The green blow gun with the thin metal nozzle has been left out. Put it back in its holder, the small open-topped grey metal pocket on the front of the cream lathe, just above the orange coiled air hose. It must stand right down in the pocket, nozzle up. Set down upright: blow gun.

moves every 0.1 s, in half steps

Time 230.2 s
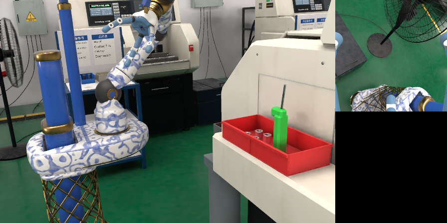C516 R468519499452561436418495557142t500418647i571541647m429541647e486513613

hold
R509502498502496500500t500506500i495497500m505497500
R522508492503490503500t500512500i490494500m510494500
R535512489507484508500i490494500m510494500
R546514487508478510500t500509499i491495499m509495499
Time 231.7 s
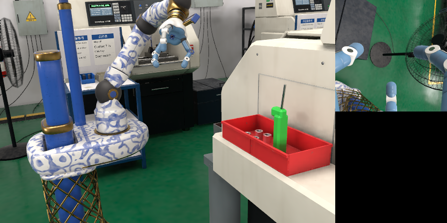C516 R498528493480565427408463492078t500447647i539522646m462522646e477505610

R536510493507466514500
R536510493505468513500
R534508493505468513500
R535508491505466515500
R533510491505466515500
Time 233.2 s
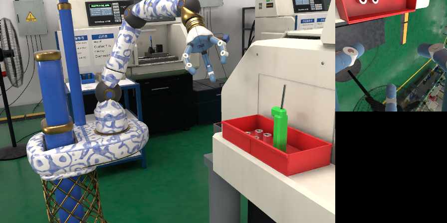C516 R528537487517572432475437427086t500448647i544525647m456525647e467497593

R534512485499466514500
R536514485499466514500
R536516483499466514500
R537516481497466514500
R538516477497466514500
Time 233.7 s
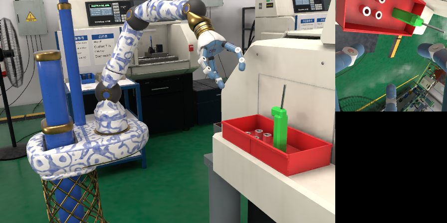C516 R539541482529573439511434426086t500448647i544525647m456525647e470498584

R538518474497466512500
R539522472497466512500
R537522469496468511500
R536520467496470511500
R530520468496476509500
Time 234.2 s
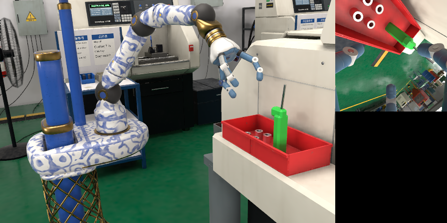C516 R550547474537575446540434436086t500448647i544525647m456525647e475504572

R522518472497482505500
R512510482498488502500
R504502493
hold
hold
R502502498
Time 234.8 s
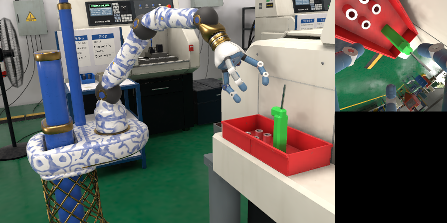C516 R553549471539575447545434440086t500448647i544525647m456525647e477507567

R513508488498502500500t500506500i495497500m505497500
R525516479497502497500t500512500i490494500m510494500
R536526467493504494500t500512500i490494500m510494500
R542532458491504494500t500512500i490494500m510494500
R544534456491504496500t500504499i495497499m505497499
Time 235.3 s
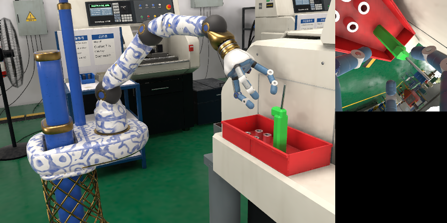C516 R560554464540572443542431441063t500461647i534520647m466520647e484514562

R540532457495502497500t500516496i480489494m520489494
R533526462t500504500i497498500m503498500
R526522467498500498500t500509498i489494497m511494497
R520518476t500496502i506503503m494503503
R514512483
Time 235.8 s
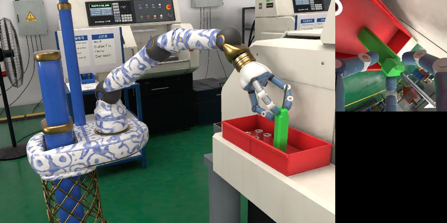C516 R569561455540570441540429442038t500471645i523513645m477513645e490527552

R508506490
hold
R500500500i501501500m499501500
hold
Rt500503500i497498500m503498500
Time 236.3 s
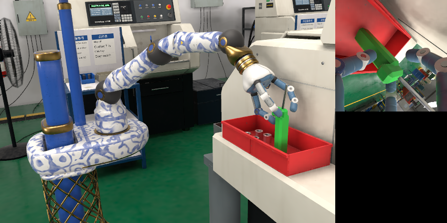C516 R570562454541570441540428443050t500467647i529516647m471516647e490529550

Rt500505500i495497500m505497500
Rt500505500
Rt500505500i495497500m500500499
Rt500505500i495497500
Rt500505500i495497500
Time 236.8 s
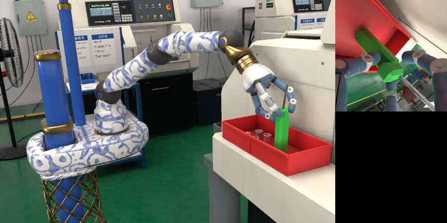C516 R570562454541570441540428443039t500474647i522513647m473516647e490529550

Rt500505500i495497500m499500500
Rt500505500i495497499
Rt500505500i495497499
Rt500505500i495497500
Rt500499500i496498500
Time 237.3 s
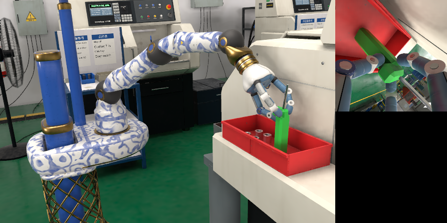C516 R570562454541570441540428443030t500481647i515509646m472516647e490529550

Ri496498500
Rt500504499i497498499m504498499
Rt500511496i490495494m511494496
Rt500516493i484491490m518490493
Rt500515493i481489488m521489491
